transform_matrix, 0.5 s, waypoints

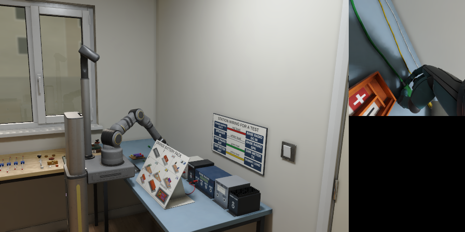R 580 164 1, 3 -26 -97, 99 11 0, 4, tips 15 27 90, 16 50 91, 6 36 55. Base. Camera -356 -1688 760, 44 88 -18, 90 -44 2
matrix: -0.105 0.994 0.027 0.580 0.960 0.108 -0.259 0.164 -0.260 -0.001 -0.966 0.001; gripper: 0.004; thumb: 0.015 0.027 0.090; index: 0.016 0.050 0.091; middle: 0.006 0.036 0.055
base: 0.000 0.000 0.000

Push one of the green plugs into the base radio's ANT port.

matrix: -0.104 0.994 0.027 0.578 0.960 0.108 -0.258 0.165 -0.260 -0.001 -0.966 0.016; gripper: 0.000; thumb: 0.016 0.035 0.086; index: 0.017 0.041 0.088; middle: 0.006 0.037 0.053
